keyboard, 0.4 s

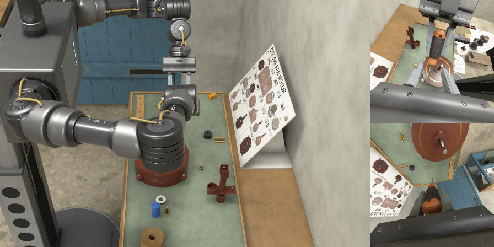R 18 1018 1137, -3 75 66, -100 0 -5, 33. L 15 1004 1209, 3 71 -71, -100 0 -5, 46. Base. Camera 1294, 2 69 73, 100 -4 0

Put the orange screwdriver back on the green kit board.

R> x32 L> d1 f18 s18
